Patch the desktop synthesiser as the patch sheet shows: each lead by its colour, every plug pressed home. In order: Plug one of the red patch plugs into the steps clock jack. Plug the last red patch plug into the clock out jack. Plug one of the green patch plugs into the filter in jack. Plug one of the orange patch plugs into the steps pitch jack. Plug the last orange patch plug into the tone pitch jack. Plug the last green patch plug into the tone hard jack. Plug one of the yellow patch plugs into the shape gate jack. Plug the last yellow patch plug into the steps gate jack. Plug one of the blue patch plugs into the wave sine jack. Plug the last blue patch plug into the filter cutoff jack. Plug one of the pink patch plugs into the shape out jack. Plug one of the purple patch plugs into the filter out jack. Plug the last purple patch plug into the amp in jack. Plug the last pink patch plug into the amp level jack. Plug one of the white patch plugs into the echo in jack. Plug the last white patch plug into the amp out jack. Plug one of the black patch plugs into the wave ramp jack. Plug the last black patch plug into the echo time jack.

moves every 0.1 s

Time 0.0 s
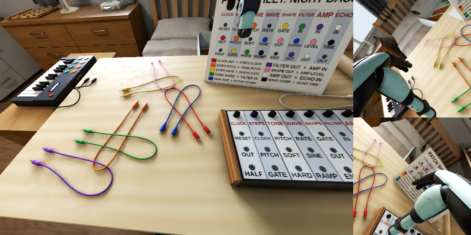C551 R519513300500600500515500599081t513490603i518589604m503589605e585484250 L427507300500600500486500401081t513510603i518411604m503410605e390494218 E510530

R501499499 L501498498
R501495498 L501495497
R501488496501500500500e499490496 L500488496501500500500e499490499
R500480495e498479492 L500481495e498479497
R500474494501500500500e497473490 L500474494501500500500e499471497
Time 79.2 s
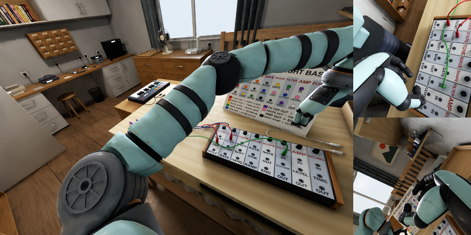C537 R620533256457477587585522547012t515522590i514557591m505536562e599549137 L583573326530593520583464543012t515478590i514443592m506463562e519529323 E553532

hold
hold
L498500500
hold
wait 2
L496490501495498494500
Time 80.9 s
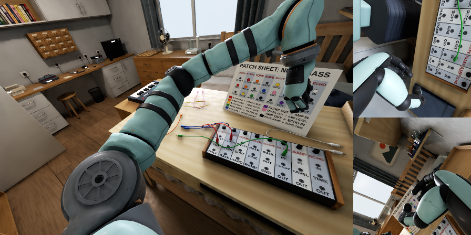C537 R620533256457477587585522547012t515522590i514557591m505536562e599549136 L578558326572569501551445566012t515478590i514443592m506463562e493540343 E553532

L486491502496498485500
L485494502497499486500e475523510
L484498502497499486500e473524509
L484501503498500486500e472523507
L484503502499500486500e472522505
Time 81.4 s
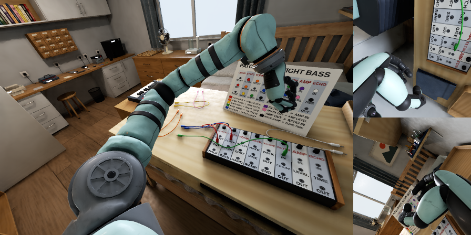C537 R620533256457477587585522547012t515522590i514557591m505536562e599549137 L571555328589546501533437570013t515478590i514443592m506463562e478552349 E553532

L484504502500500486500
L484504502500500486500
L485504502501501487500
L485505502502501487500
L485504502502501487500
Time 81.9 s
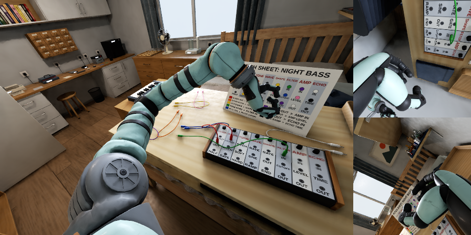C537 R620534256457477587585522547012t515522590i514557591m505536562e599549137 L563557329598521501515429569013t515478590i514443592m506463562e461563349 E553532

L484504502503501488500
L485505501504501488500
L486505501504501489500
L487504502504501491500
L490503501503501494500
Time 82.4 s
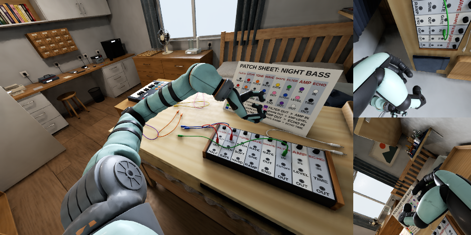C537 R620534256457477587585522547012t515522590i514557591m505536562e599549137 L555560330600500500500422563013t515478590i514443592m506463562e447571346 E553532

L493502500501501497500
L495501500
L497500500
hold
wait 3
L500498499
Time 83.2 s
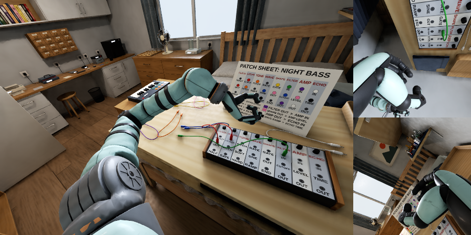C537 R620534256457477587585522547012t515522590i514557591m505536562e599549137 L553561330600498500498422562013t515478590i514443592m506463562e444573345 E553532

hold
hold
hold
B500502501
B501509505
B503520511
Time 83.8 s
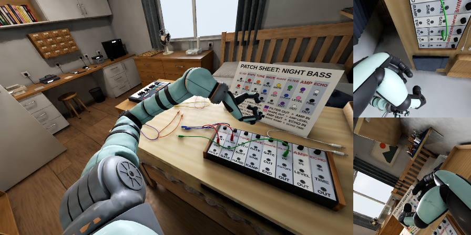C537 R620534256457477587585522547012t515522590i514557591m505536562e598549138 L553560330600498500499421562013t515478590i514443592m506463562e444573346 E553532

B504530516
B504539521
B505548525
B506554528
B506559531
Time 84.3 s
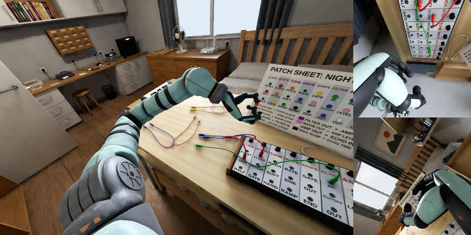C537 R620534256457477587585522547012t515522590i514557591m505536562e599549137 L553561330600498500498422562013t515478590i514443592m506463562e444573345 E553532

B506563534
B506565535
B506565535
B506564534
L499498498 B506560532
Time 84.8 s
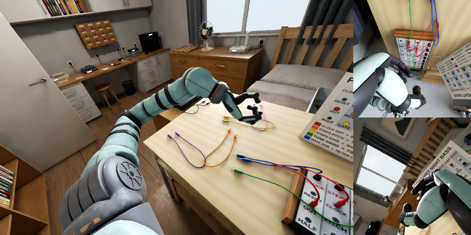C537 R620533256457477587585522547012t515522590i514557591m505536562e599549136 L553561330600498500498422562013t515478590i514443592m506463562e444573344 E553532

B506554529
B505548526
B504541522
B504532517
B503522512
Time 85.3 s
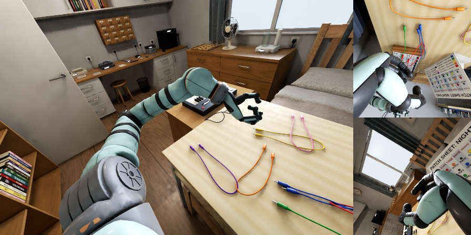C537 R620533256457477587585521547012t515522590i514557591m505536562e600549135 L554561330600497500498422562013t515478590i514443592m506463562e445573344 E553532

B501511506
hold
hold
hold
hold
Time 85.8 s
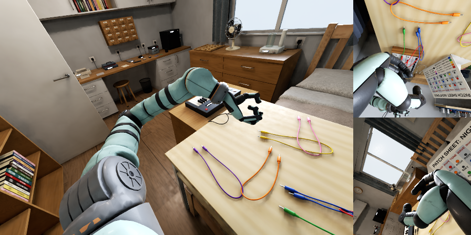C537 R620534256457477587585522547012t515522590i514557591m505536562e599549137 L554560330600498499499421562013t515478590i514443592m506463562e445573345 E553532

hold
hold
hold
hold
E498500
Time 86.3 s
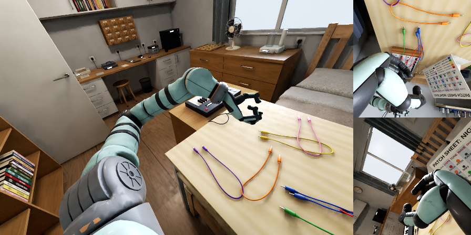C537 R620534256457477587585522547012t515522590i514557591m505536562e599549137 L554561330600498500498422562013t515478590i514443592m506463562e445573345 E553532

E483502
E455505
E421508
E392511
E372513
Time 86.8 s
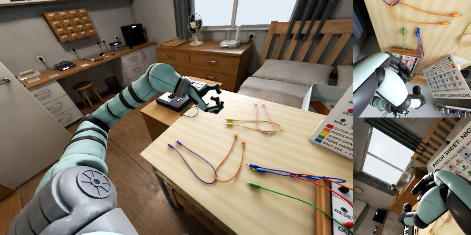C541 R607532289434477572568522570012t515522590i514557591m505536562e622548168 L523559341596498528481422559013t515478590i514443592m506463562e414571324 E537534

E366514
E374513
E396511
E429507
hold
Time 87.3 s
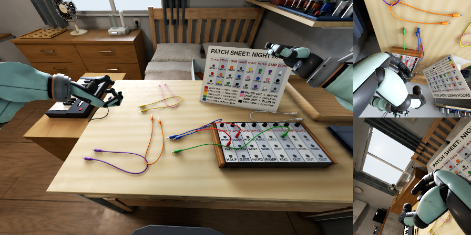C547 R552530339405477520515522597012t515522590i514557591m505536562e634545250 L453557332561498579450422537013t515478590i514443592m506463562e375569255 E500537

hold
hold
hold
hold
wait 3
R499498500498499503500
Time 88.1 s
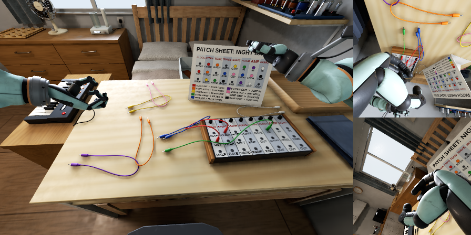C547 R546530342404477514509522597012t515522590i514557591m505536562e633545257 L447557329557498582448422534013t515478590i514443592m506463562e374569248 E497538

R498498503496498508500
R498498506493497513500
R497498509490496519500
R495498512487495524500
R494499516484493529500
